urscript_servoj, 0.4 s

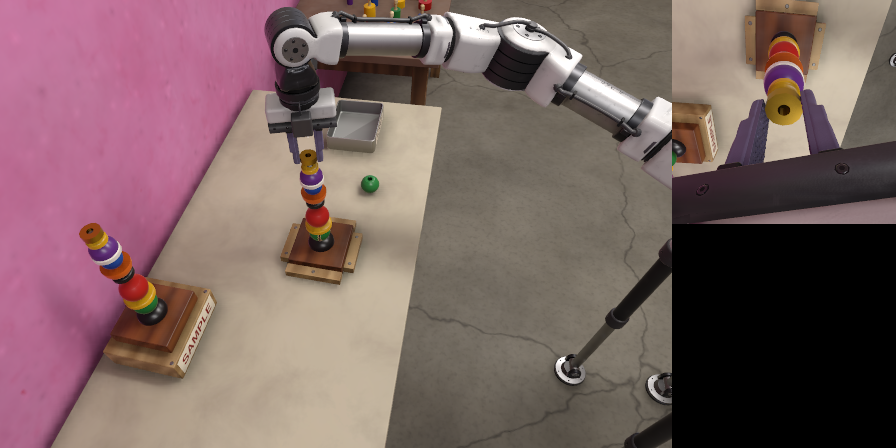R joints 33 103 -83 58 98 -103 -79, 880 -32 1031, 0 1 -100, -96 -28 0, 30. Torso joints 602. Base. Camera 665 562 1612, 18 -60 -78, -98 -20 -7
servoj([0.5772, 1.7987, -1.4407, 1.0157, 1.7107, -1.7943, -1.3795])
rq_move(185)
set_torso([0.602])
set_base([0.000, 0.000, 0.0000])

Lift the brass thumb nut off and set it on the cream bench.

servoj([0.5817, 1.7992, -1.4319, 1.0254, 1.7036, -1.7943, -2.0821])
rq_move(252)
set_base([0.000, 0.000, -0.0002])
